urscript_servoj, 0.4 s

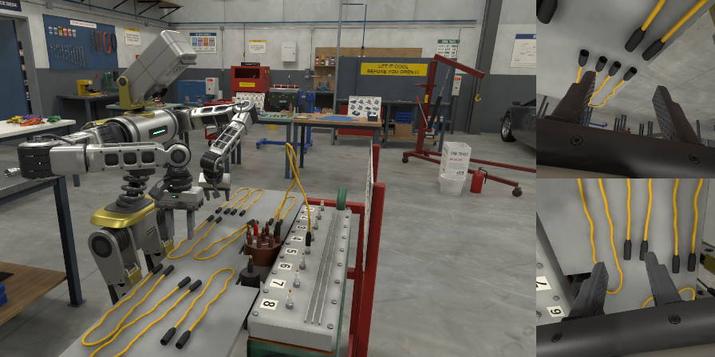R joints 106 77 -104 113 -86 90 -61, 380 -360 197, 0 0 -100, -99 -11 0, 41. L joints 101 9 -118 114 104 -94 24, 277 117 123, -14 56 -81, -97 -24 0, 63. Torso joints 470. Base. Camera 830 -1159 610, -26 92 -28, 96 27 2
servoj([1.8567, 1.3499, -1.8188, 1.9661, -1.5030, 1.5761, -1.0717]) # right
rq_move(160) # right
servoj([1.7585, 0.1543, -2.0607, 1.9951, 1.8226, -1.6417, 0.4110]) # left
rq_move(109) # left
set_torso([0.470])
set_base([0.000, 0.000, 0.0000])

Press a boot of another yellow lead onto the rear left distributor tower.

servoj([1.8559, 1.3502, -1.8191, 1.9654, -1.5031, 1.5752, -1.0727]) # right
servoj([1.6907, -0.0133, -2.1640, 2.0906, 1.7884, -1.7150, 0.4930]) # left
rq_move(88) # left
set_base([0.000, 0.000, 0.0002])
